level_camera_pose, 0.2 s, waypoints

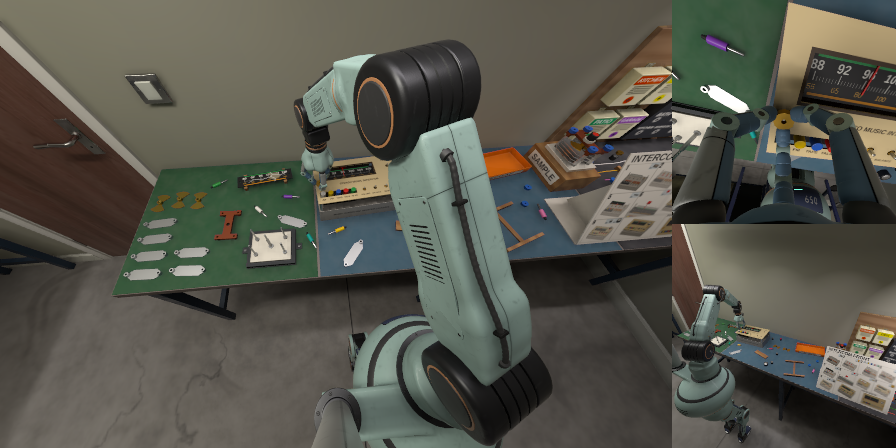R -54 583 497, 0 100 -1, 99 0 -17, 18, tips 0 -18 146, 15 8 145, -15 7 145. Base. Head -5 60. Camera 713, 0 87 50, 100 0 0
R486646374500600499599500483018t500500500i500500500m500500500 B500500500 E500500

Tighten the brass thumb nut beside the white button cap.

R486646374501600499579499439004t500503499i497499499m503498499 E499499
